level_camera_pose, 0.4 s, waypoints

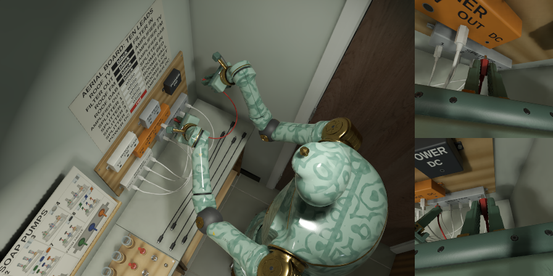R -24 1195 795, -61 71 34, 48 -1 88, 14. L -141 1306 674, -43 61 66, 44 -50 75, 14. Base. Camera 1593, -2 91 42, 100 2 0
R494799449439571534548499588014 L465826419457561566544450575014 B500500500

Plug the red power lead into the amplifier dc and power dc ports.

R494799449439571534548499588000 L460826420458562566543450575000
